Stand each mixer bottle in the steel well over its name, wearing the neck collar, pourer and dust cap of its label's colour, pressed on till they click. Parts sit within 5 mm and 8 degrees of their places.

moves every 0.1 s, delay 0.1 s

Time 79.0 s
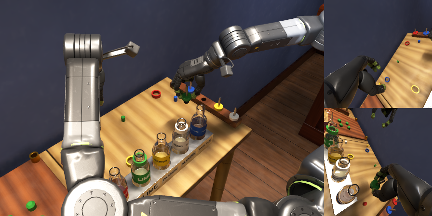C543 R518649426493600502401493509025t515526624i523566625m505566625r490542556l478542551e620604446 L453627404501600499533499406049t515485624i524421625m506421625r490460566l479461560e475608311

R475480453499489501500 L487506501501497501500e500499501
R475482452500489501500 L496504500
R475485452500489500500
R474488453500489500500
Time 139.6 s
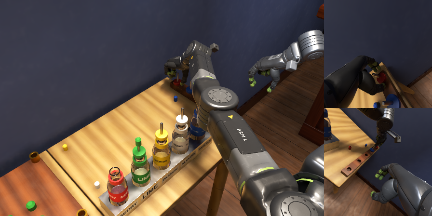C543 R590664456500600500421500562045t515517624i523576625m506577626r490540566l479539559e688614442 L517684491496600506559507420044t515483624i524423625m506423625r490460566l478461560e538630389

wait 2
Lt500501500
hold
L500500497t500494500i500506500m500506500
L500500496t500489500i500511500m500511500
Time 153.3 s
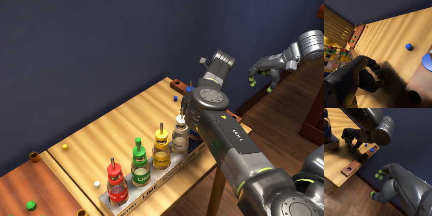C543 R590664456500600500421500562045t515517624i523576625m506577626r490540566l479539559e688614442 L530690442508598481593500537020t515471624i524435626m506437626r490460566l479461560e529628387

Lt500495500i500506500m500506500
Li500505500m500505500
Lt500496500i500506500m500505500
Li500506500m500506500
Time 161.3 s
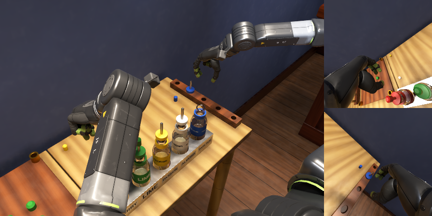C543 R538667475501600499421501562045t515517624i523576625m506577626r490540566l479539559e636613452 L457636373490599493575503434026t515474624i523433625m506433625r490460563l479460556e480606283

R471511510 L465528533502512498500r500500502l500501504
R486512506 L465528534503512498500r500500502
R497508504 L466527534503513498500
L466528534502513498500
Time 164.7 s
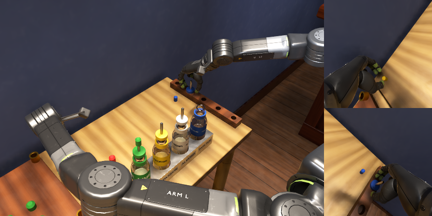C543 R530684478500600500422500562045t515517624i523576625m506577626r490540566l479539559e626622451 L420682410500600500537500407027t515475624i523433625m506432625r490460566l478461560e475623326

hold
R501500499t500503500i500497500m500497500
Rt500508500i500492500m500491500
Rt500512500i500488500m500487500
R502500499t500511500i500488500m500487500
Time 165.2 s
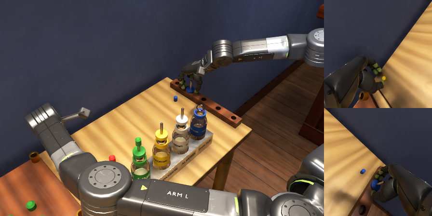C543 R529684478500600500422500562031t515523624i524569625m506569626r490540566l479539559e626622450 L420682409500600500537500407027t515474624i523433625m506432625r490460566l478461560e475623326

Rt500502500i500494500m500494500
Rt501508498i499498499m500498498r500500499l500500499
Rt502519494i499495497m500495496r500500497l500500497
R502498499t503525492i499492497m499492495
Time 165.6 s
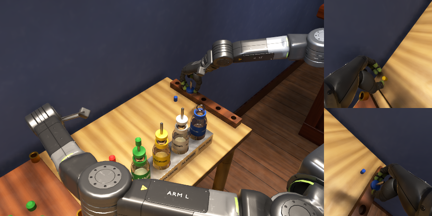C543 R530684478500600500422500562027t515525624i524567625m506567625r490540565l479539558e626622451 L420682409500600500537500407027t515474624i523433625m506432625r490460566l478461560e475623326

R501488500i499490497m499490496r500500497
R501476498t502523493i498487496m499487495r500500497l501501498
R502464491t502522493i498486496l501501498
R502458481500501500500m500487496r500500497l501501498
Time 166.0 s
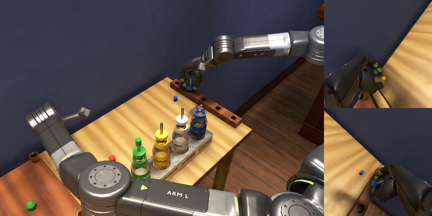C543 R530677476500600500422500562025t515526624i524567625m506567625r490540561l479540555e627618451 L420682410500600500537500407027t515475624i523433625m506432625r490460566l478461560e475623326

R502458469500502500500m500488496r500501497l500500498
R502463461
R502469456499501500500t502523493i498488497r500501497l500500498
R502472454499502500500
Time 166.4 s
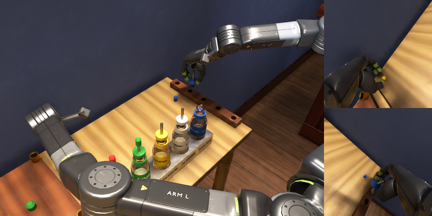C543 R530661462500600500423500564025t515526624i524567625m506567625r490541558l478540553e629608450 L420682409500600500537500407027t515474624i523433625m506432625r490460566l478461560e475623326

R503474453
R503473453500502500500r500501499l500501499
R502473453500502500500e489477490
R502474452500502499500e486477488
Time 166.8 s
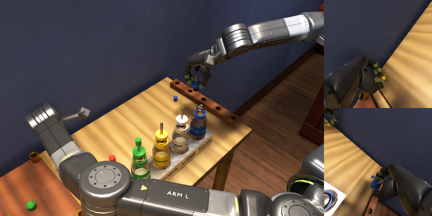C543 R530651442499600500425499566025t515526624i523567625m506567625r490542557l478541551e626600447 L420682410500600500537500407027t515474624i523433625m506432625r490460566l478461560e475623326

R503474452499502499500i499487496r500502499e486477487
R503475454
R502477458500501500500
R502484462500501500500
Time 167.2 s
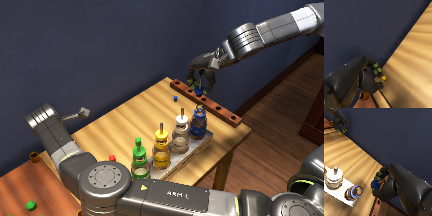C543 R530641423500600500427500568025t515526624i525566625m506566625r490543556l478542551e621591441 L420682409500600500537500407027t515475624i523433625m506432625r490460566l478461560e475623326

R502494473
R502502485
R502504494
hold
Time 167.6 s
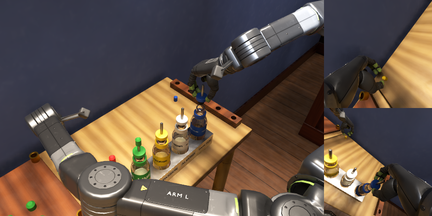C543 R530640415500600500427500568025t515526624i525566625m506566625r490543556l478542551e618589439 L420682409500600500537500407027t515475624i523433625m506432625r490460566l478461560e475623326

hold
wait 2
R501500499 L502499500
R501502499 L502501500
R501503499 L502503500
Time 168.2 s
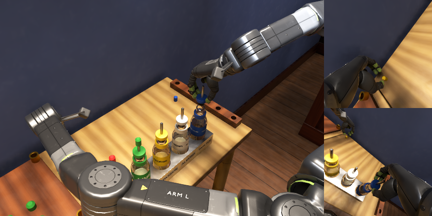C543 R530641415500600500427500568025t515526624i525566625m506566625r490543556l478542551e617589439 L420682410500600500537500407027t515475624i523433625m506432625r490460566l478461560e475623326

R502503499 L502504499
R502503499 L502504500
R502503500 L502503500
R501503500 L502503500
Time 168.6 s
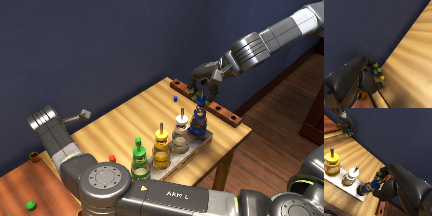C543 R530643415500600500427500568025t515526624i525566625m506566625r490543556l478542551e617590439 L420685410500600500537500407027t515475624i523433625m506432625r490460566l478461560e475624326

R501504500 L502504499499500500500
R502504500 L502504499
R502504500501501501500 L501503500
R502504500 L502503500
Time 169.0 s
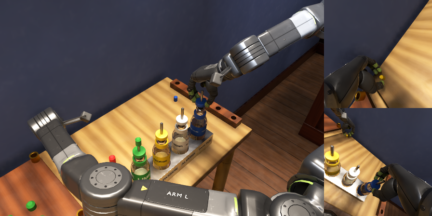C543 R530645415500600500427500568025t515526624i525566625m506566625r490543556l478542551e617591440 L420687409500600499537499407027t515475624i523433625m506432625r490460566l478461560e475625327

R501505499500500500500 L502503500
R501505499 L502504500
R501504500 L501504500
R502504500 L502503499e500500503
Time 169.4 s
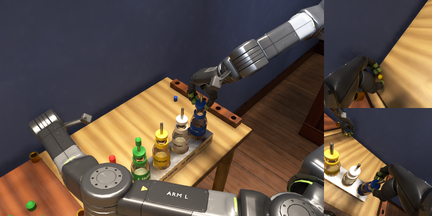C543 R530647415500600500427500569025t515526624i525566625m506566625r490543556l478542551e616592440 L420689410500600500537500407027t515475624i523433625m506432625r490460566l478461560e475627327

R502504500
R502505499
R502506499 L501498500
R501507499
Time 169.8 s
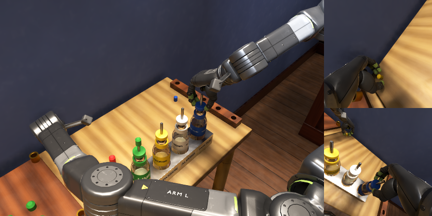C543 R530648415499600500427499569025t515526624i525566625m506566625r490543556l478542551e616592440 L420690409500600500537500407027t515475624i523433625m506432625r490460566l478461560e475626328

R501499500500500500500 L501499500
hold
hold
hold
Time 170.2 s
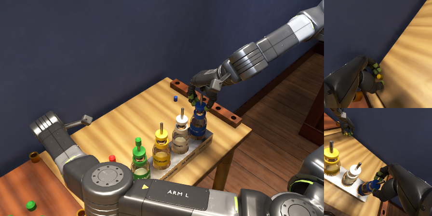C543 R530648415499600500427499569025t515526624i525566625m506566625r490543556l478542551e616592440 L420690410500600499537499407027t515474624i523433625m506432625r490460566l478461560e475626328

Rt502523493i497487496
hold
Rt501517496i498491498m500492498 Lt500497500i500503500m500502500
R502498499t501505499i500497499m500498499 L502499500t500496500i500504500m500504500
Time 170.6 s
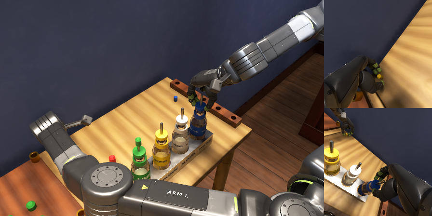C543 R530648415499600500427499569025t514526624i524566625m506566625r490543556l478542551e616592440 L420690409500600499537500407027t515474624i523433625m506432625r490460566l478461560e475626327

Rt501500500i501500500m500501500 Lt500496500i500504500
Rt500499500i501501500 Lt500496500i500504500m500504500
R501495500t500499500i500502500m500502500 Lt500497500i500504500m500504500
R501485500t500498500i500502500m500502500 Lt500497500i500504500m500504500
